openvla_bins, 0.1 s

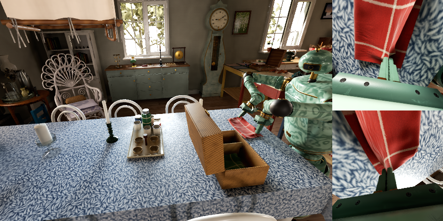R 632 50 1339, -39 72 58, -92 -30 -25, 2. L 652 152 1117, -18 89 42, 98 12 17, 1. Base. Camera 683, -3 -90 -44

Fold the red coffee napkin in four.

128 129 128 128 130 128 46 128 128 128 128 128 128 47 128 128 128
